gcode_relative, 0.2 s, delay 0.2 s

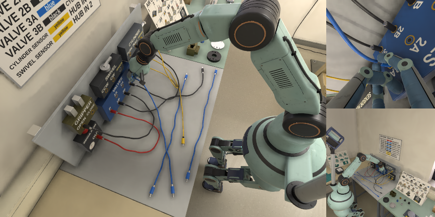R 639 -66 107, 41 0 -91, 91 0 41, 17, tips 0 28 102, 10 -4 146, -10 -4 145. Base. Camera 312 435 787, 17 -49 -86, -94 -34 1

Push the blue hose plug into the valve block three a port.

G91 G1 X-8.0 Y-0.4 Z-0.4 A0.0 B0.0 C0.0 S4.9
M100 (thumb) 0.0 -0.9 -1.1
M100 (index) -1.7 -6.0 -3.0
M100 (middle) 0.7 -7.0 -2.8
M100 (base) 0.3 0.0 0.0
